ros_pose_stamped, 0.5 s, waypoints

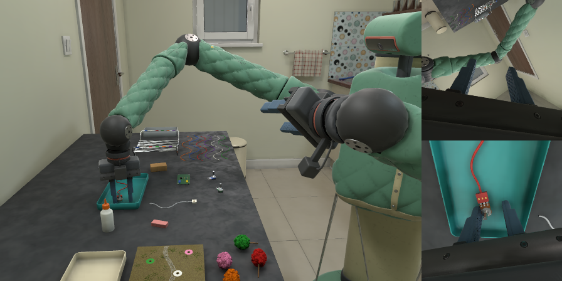R 712 -584 16, 0 0 -100, -84 54 0, 34. L 668 -115 319, -43 -88 -18, 58 -43 69, 50. Camera 1230 168 464, -75 -60 -30, -62 78 -1
right_pose: {position: {x: 0.7120, y: -0.5836, z: 0.0159}, orientation: {x: -0.477, y: 0.879, z: 0.000, w: 0.000}}
right_gripper: {position: 0.0337}
left_pose: {position: {x: 0.6684, y: -0.1148, z: 0.3191}, orientation: {x: 0.759, y: 0.131, z: -0.371, w: 0.519}}
left_gripper: {position: 0.0504}

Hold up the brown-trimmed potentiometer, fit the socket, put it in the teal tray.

right_pose: {position: {x: 0.7106, y: -0.5832, z: 0.0312}, orientation: {x: -0.477, y: 0.879, z: 0.000, w: 0.000}}
right_gripper: {position: 0.0336}
left_pose: {position: {x: 0.6685, y: -0.1149, z: 0.3191}, orientation: {x: 0.758, y: 0.131, z: -0.371, w: 0.519}}
